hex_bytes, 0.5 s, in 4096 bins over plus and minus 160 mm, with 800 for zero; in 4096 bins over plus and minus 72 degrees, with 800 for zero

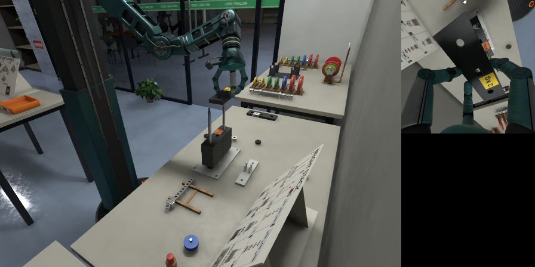R 104 299 787, 4 100 1, 5 -1 100, 48, tips 0 -22 148, 46 27 153, -19 11 147. Base. Camera 636, -2 51 86, 100 4 0

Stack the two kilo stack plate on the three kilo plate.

97D8AA903800800800C5E800800800800800800800800800800800800
